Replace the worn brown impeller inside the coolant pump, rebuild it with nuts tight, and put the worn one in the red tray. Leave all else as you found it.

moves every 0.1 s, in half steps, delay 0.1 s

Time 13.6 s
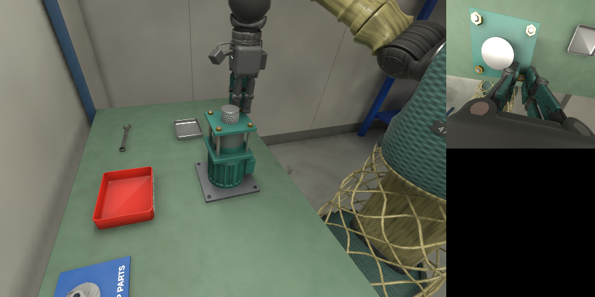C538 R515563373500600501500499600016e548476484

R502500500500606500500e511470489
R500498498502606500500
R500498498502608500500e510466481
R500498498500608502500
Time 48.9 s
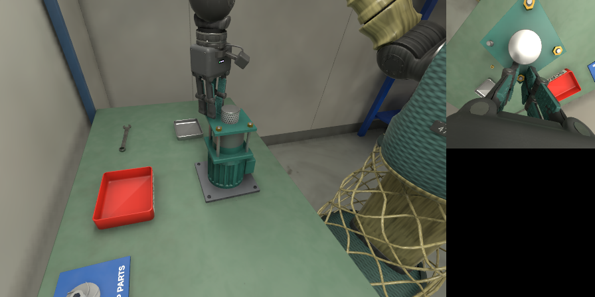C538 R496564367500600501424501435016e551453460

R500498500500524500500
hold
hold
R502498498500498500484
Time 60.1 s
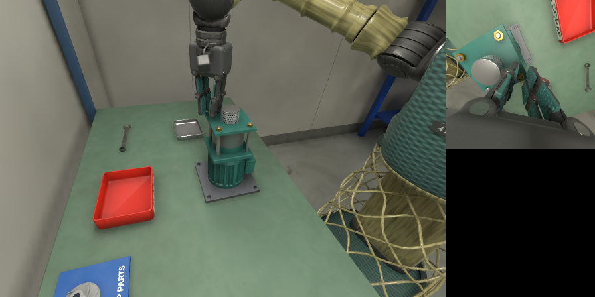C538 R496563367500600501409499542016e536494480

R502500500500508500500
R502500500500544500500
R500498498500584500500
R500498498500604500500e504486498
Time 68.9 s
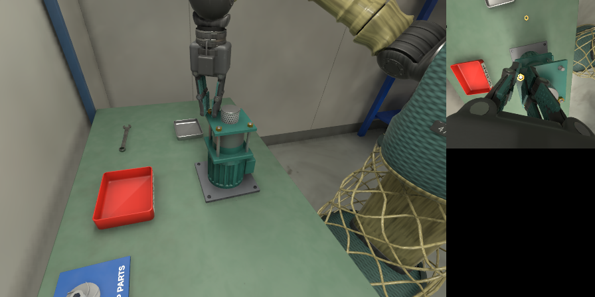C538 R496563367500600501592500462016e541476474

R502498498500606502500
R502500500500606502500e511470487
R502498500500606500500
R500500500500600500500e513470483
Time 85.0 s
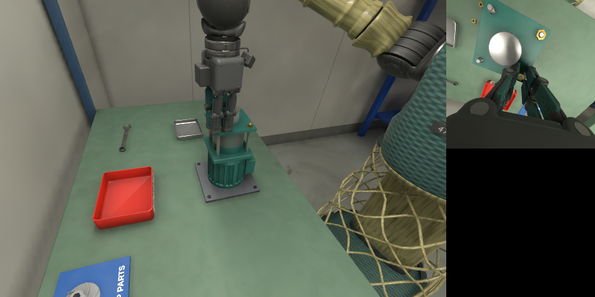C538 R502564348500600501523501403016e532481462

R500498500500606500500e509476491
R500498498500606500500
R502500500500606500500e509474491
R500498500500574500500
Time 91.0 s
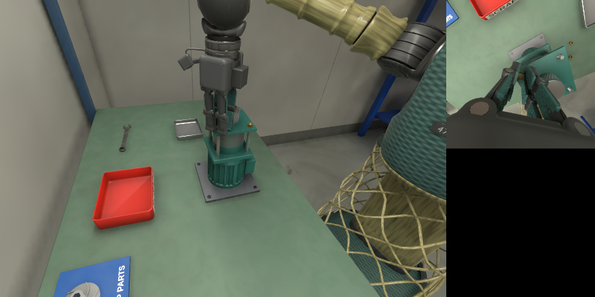C538 R502563348500600501562499578016e528494465

R502498498500606500500
R500500500502606500500e504484496
R500498500502606500500
R502500500500606500500e506482496
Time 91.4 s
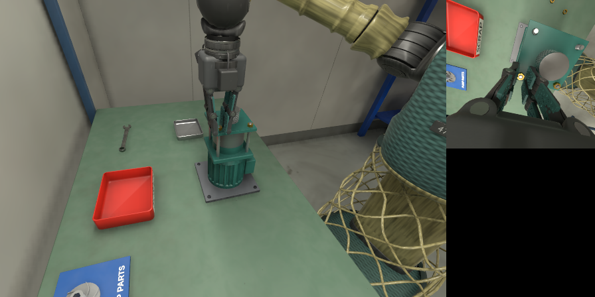C538 R502563348500600501599500511016e529491464

R502498500500606502500
R500500500500608500500e508478495
R500498498500606500500e505482494
R502500498500604500500
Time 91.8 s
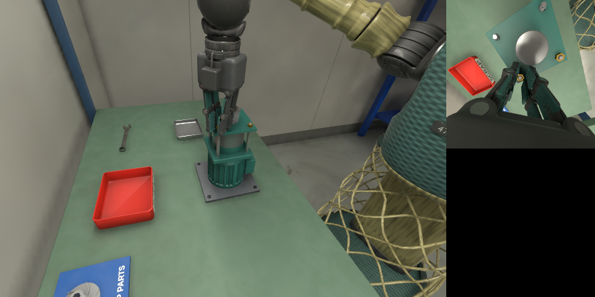C538 R502563348500600500577500437016e531486463

R502500500500606500500e507476493
R500498500502608500500
R500498500502606500500e507478491
R500498498500606502500
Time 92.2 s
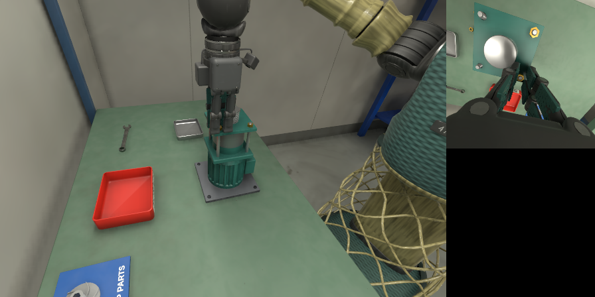C538 R502563348500600501509501400016e532480462

R502500500500606502500e511474491
R502498500500606500500
R502500500500586500500e509478491
R500498498500546500500
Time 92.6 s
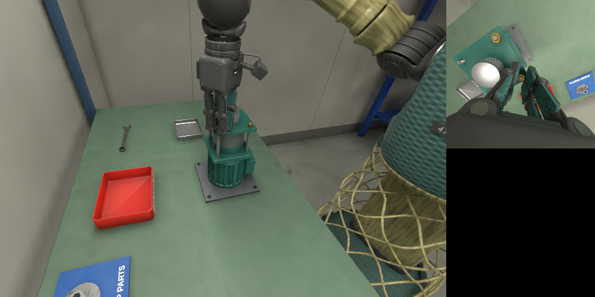C538 R502563348500600501437501422016e535475460

hold
hold
hold
R502498500500498500484
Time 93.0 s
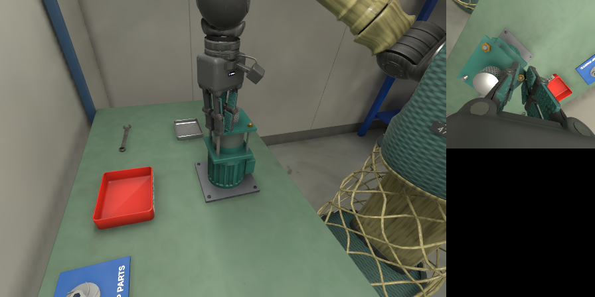C538 R502563348500600501428501430016e535474459

hold
R500500500
hold
R502500498500480500500
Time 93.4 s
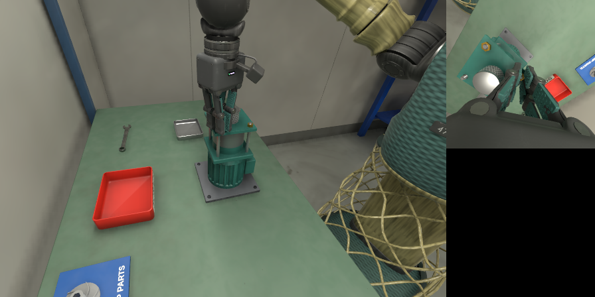C538 R502563348500600501429500430008e535474460

R502500498500440500500e493518507
R502500498500406500500
R502500500500394500500e487530511
R502500500500394500500
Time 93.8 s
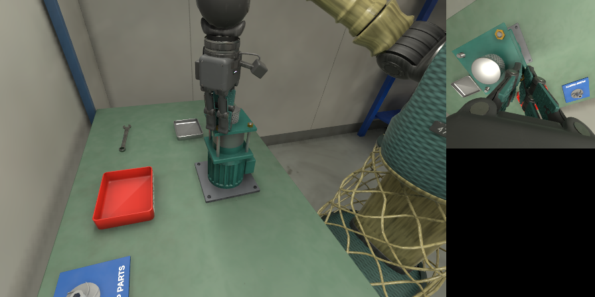C538 R502563348500600501479501402008e533479461

R502500500500392500500e489530511
R502500498500392498500
R502500498500394498500e491530509
R502498498500394500500
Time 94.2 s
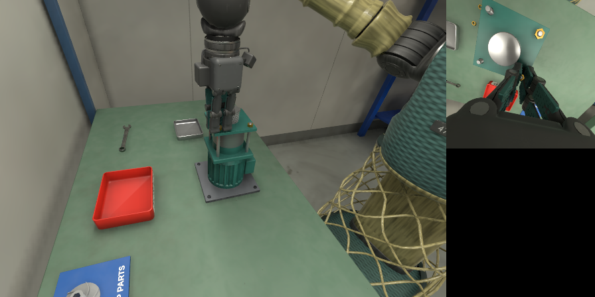C538 R502563348500600501555501417008e531484463

R502498500498394500500e493528509
R502498500500394498500
R502498498500394498500e490526505
R502498498500392500500
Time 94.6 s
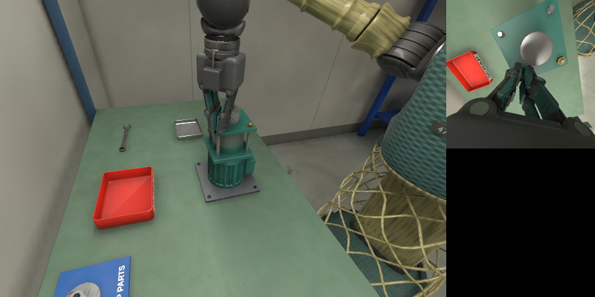C538 R502563348500600501598500481008e529490464

R502498498498394500500e495522506
R502498498498394500500
R502498500500394500500e494522504
R502498498500394500500
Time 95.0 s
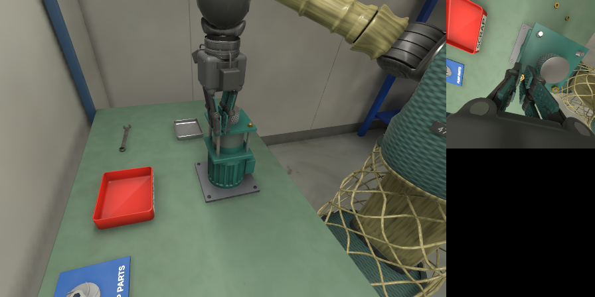C538 R502563348499600501582500557008e528494465

R502498498500394498500e494520504
R502498498500394498500
R502498498500392498500e494520504
R502498498498394500500
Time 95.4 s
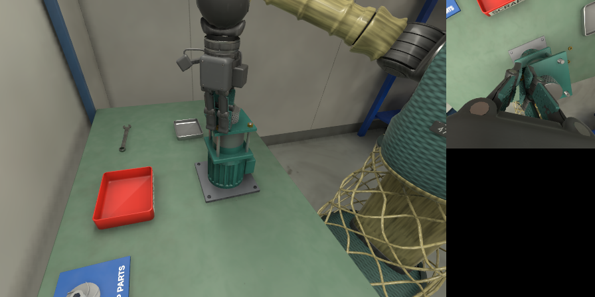C538 R502563348500600501517499599008e527498465

R502498498498396500500e496518504
R502498498500398500500
R502498498500400500500e496516504
R502498498500398498500
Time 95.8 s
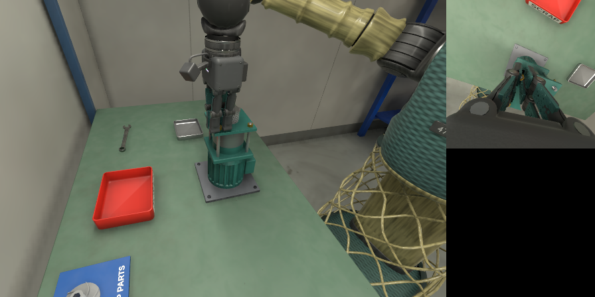C538 R502563348499600501444499583008e526501466

R502498498500398498500e494520501
R502498498500400500500
R502498498500430500500
R502498498500470500500
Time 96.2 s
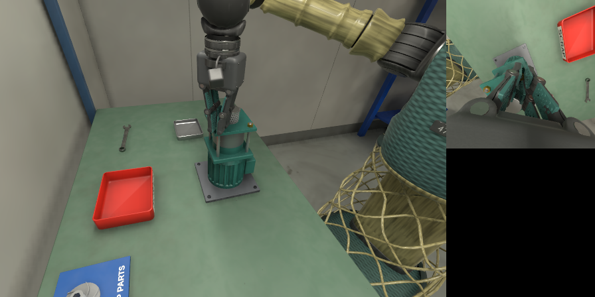C538 R502563348500600501405499530008e525503466

hold
hold
R502498498500500500510
R502498498500500500508
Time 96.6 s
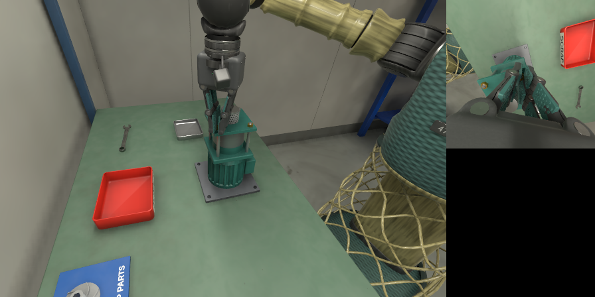C538 R502563348500600501403499526009e525503466

hold
R500500500
R500500500500514500500
R500500500500552500500e502496504
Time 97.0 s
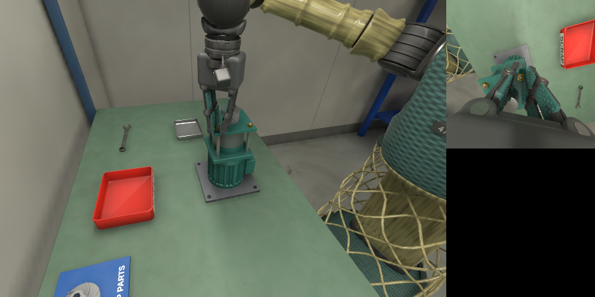C538 R502563348500600501405499530016e526503466

R502500500500586500500
R502500500500600500500e504488502
R502498500500602500500e502492500
R500500500500602500500
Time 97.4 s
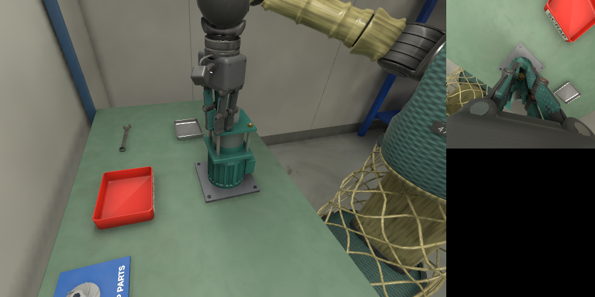C538 R502563348500600501445499584016e526501466

R500498500500604500500e504486498
R500498498500606502500
R500500498500606502500e504484498
R502498500500606500500
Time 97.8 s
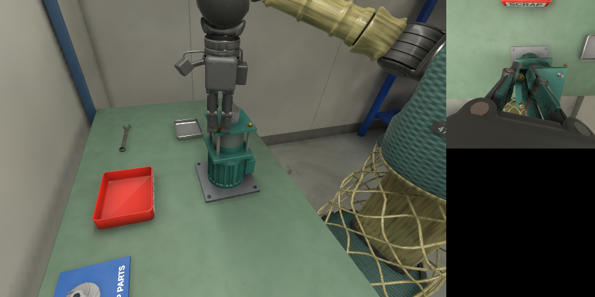C538 R502563348499600501521500598016e527497465

R502500500500606500500e504486498
R502500498500606500500
R500500498500606500500e504486496
R500498500500606500500
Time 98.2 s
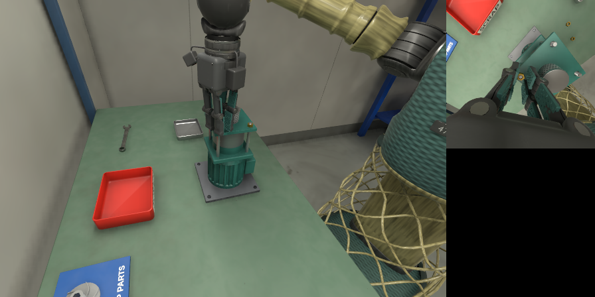C538 R502563348500600500584500554016e528494465

R500498500500606500500e506480496
R502498500500606500500
R502500500502606500500e506482496
R500498498502606500500
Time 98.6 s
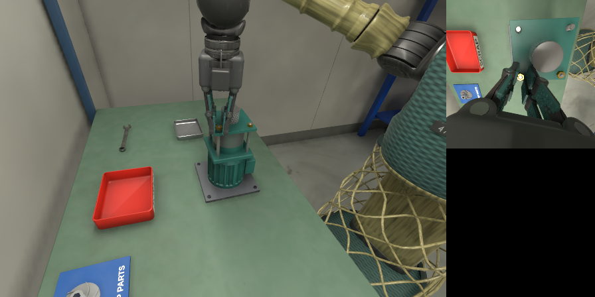C538 R502563348500600501597500478016e530489464

R500500498500606500500e506480496
R502498500500606500500
R502500500500606500500e508478495
R500500498500606502500e507480493
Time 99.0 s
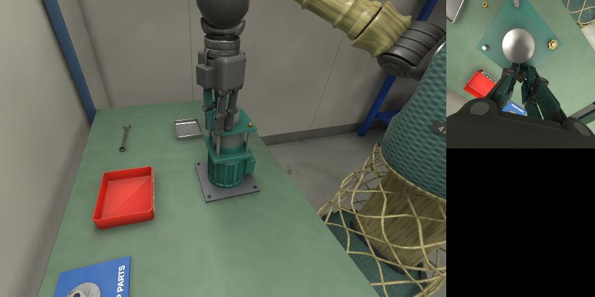C538 R502563348500600500553500415016e531484463

R500498500500608500500
R502498500500606500500e509474493
R502498500500606500500
R500500498502606500500e509474489
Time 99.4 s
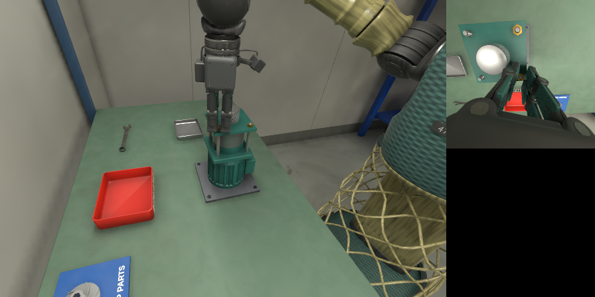C538 R502563348500600500476500403016e533479461

R500498498500606500500
R502500500500578500500e507480493
R502498500500536500500
hold
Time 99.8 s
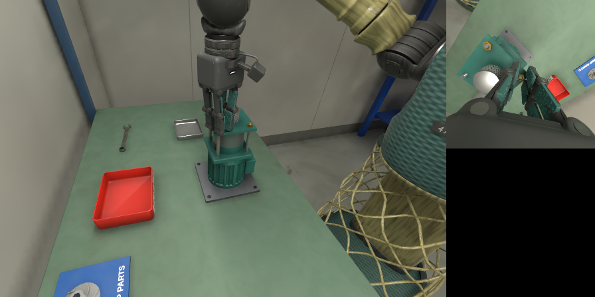C538 R502563348500600501428500430016e535475460

hold
R500498500500498500484
hold
hold
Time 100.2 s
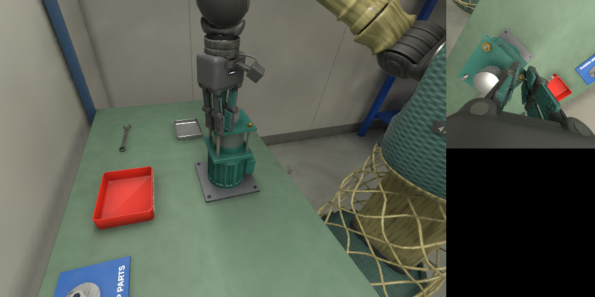C538 R502563348500600500429500430009e535475460

hold
hold
R502500498500472500500
R502500498500430500500e493520507
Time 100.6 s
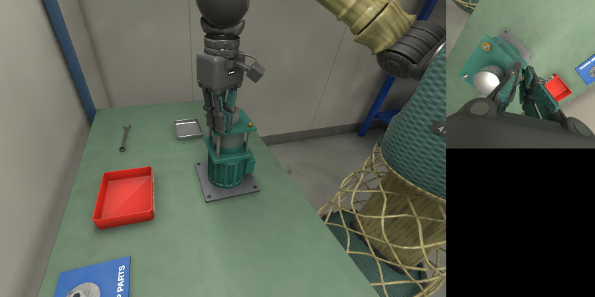C538 R502563348500600501434501425008e535475460

R502500498500402500500
R502500500500394500500e489532511
R502500500500394500500
R502500500500392500500e489530509
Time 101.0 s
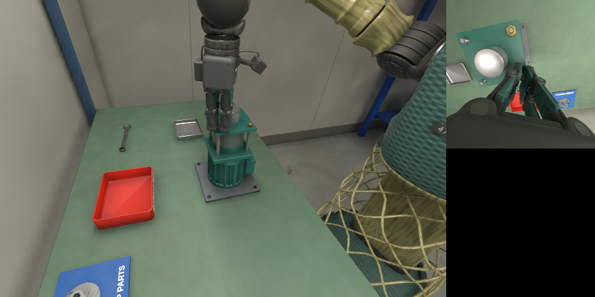C538 R502563348500600501503501400008e533481462

R502500498500392500500
R502500498500394498500e491526509
R502500498500394500500
R502500498500394500500e491528507
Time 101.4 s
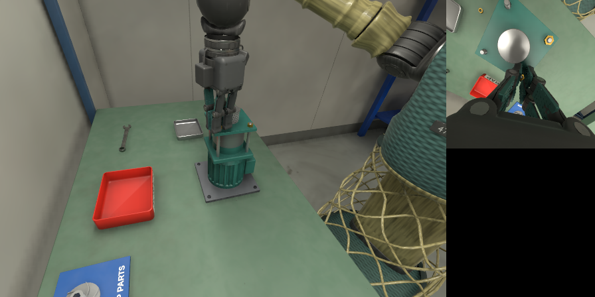C538 R502563348500600501574501433008e531486463

R502500498500394498500
R502500498500394498500e493524507
R502500498500394500500
R502500500500394500500e495522508
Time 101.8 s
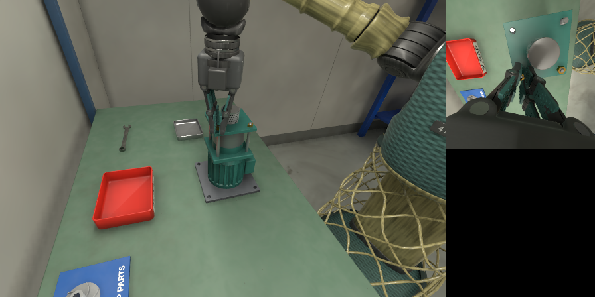C538 R502563348500600501600500505008e529491464

R502500500500394498500
R502500498500392498500e495520506
R502500498500394500500e492524505
R502500498500394500500
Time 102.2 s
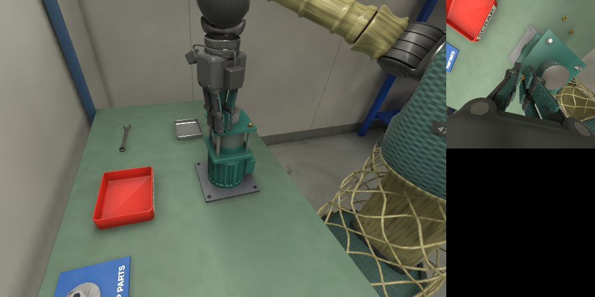C538 R502563348499600501566499575008e528495465

R502500498500394498500e494522504
R502500498500394498500
R502500498500396498500
R502500498498396500500e496518504
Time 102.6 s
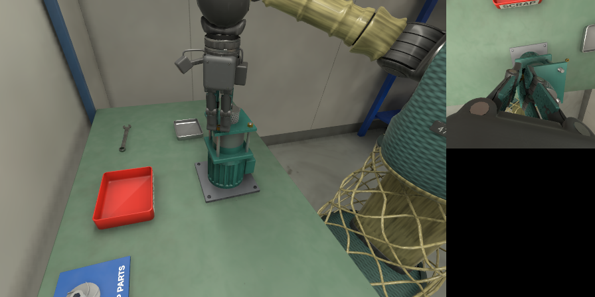C538 R502563348500600501493499600008e527498465

R502500498498398500500
R502500498500398498500e496516504
R502500498500398498500
R502500498500400498500e496516502
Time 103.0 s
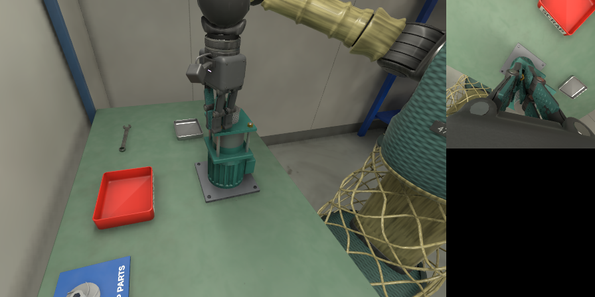C538 R502563348500600501426499568008e526501466

R502500498500404500500
R502500498500436500500
Re498508500
hold
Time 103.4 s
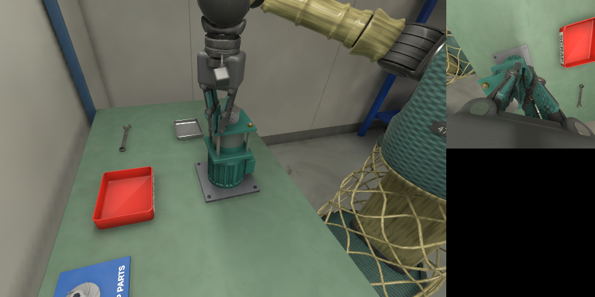C538 R502563348499600501404499527008e526503466

hold
R502500498500500500510
R502500498500500500508
hold
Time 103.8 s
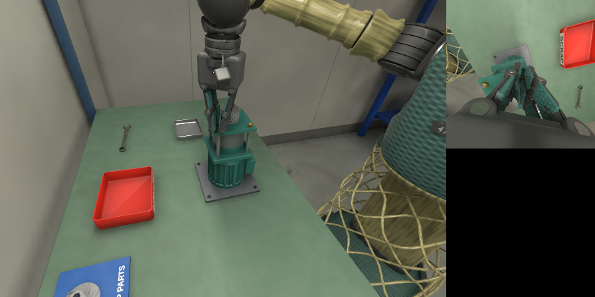C538 R502563348499600501403499526016e525504466

hold
R500498500500506500500
R500498500500538500500
R500500500500578500500e502492500
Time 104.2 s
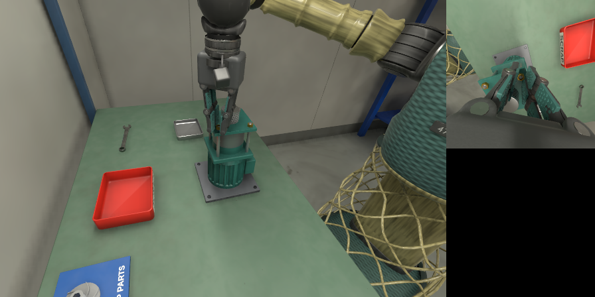C538 R502563348500600501407499537016e526503466

R502500500500598500500
R502500500500600500500e504486502
R500498500500600500500
R500498498500602500500e504486500
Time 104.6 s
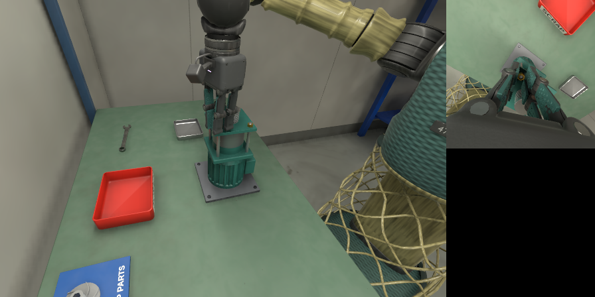C538 R502563348500600501457499590016e526500466

R500498498500602500500
R502500500500602500500e504488498
R502498500500604502500
R502500500502602500500e504484500
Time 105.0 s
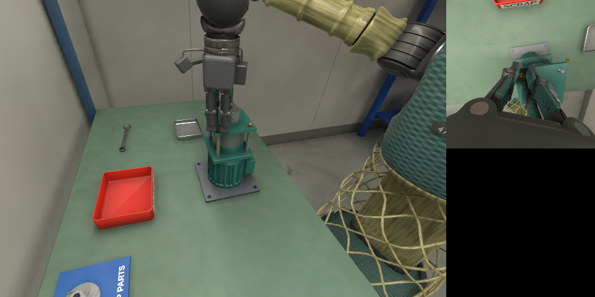C538 R502563348500600500532500595016e528497465

R500500498500600500500e502488498
R500500498500602500500
R500500500500602500500e506484498
R502498500500604500500
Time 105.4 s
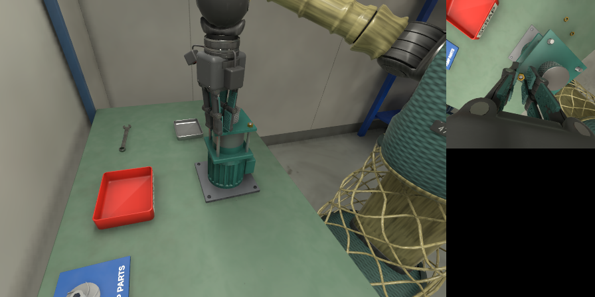C538 R502563348500600500588500547016e528493465

R502498500502606500500e506482496
R500498498502606500500
R500500498500606500500e506480496
R500498500500606502500e506482498
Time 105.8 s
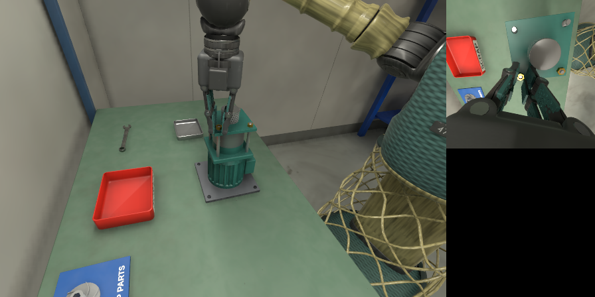C538 R502563348500600501596500471016e530489464

R502500500500606502500
R502500500500606500500e508478495
R502498498500608500500
R500498500500590500500e505482494
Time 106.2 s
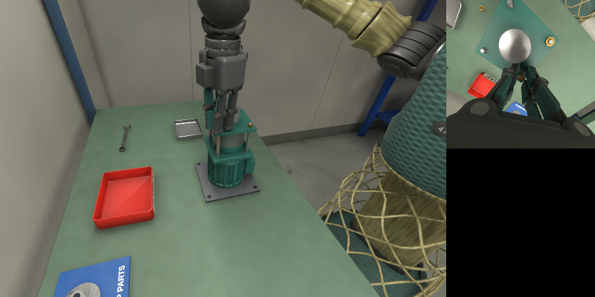C538 R502563348500600501545501411016e531484463

R500498500500548500500
R500500500500516500500
hold
hold
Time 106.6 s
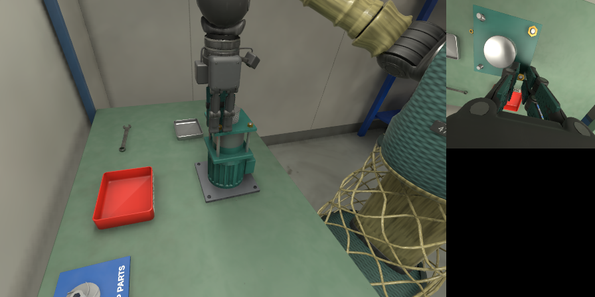C538 R502563348500600501525501403016e532483463

R502498498500498500484
hold
R500500500
hold
